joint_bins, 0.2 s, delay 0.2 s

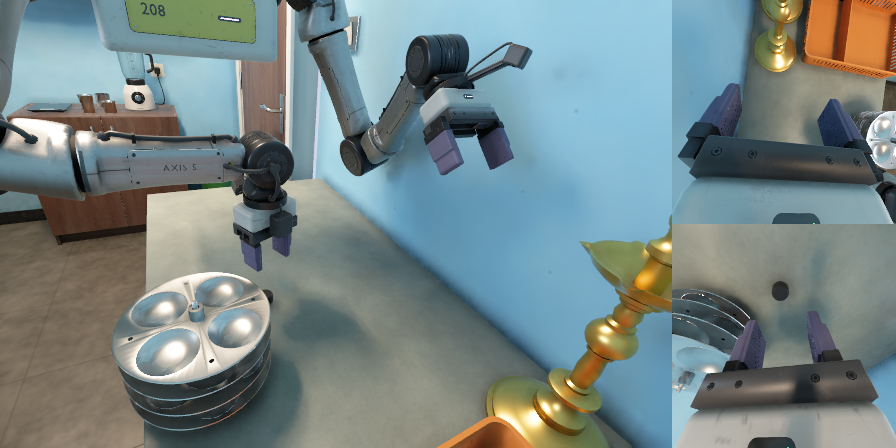R joints 51 11 -95 102 50 -86 70, 334 50 121, 0 1 -100, -39 92 1, 52. L joints 9 20 3 129 18 -92 10, 490 317 326, 72 0 -70, 0 -100 0, 94. Torso joints 512. Camera 793 -79 448, -76 44 -48, 45 89 9

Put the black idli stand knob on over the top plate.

125 127 127 121 126 132 125 142 128 128 128 128 128 128 128 255 128
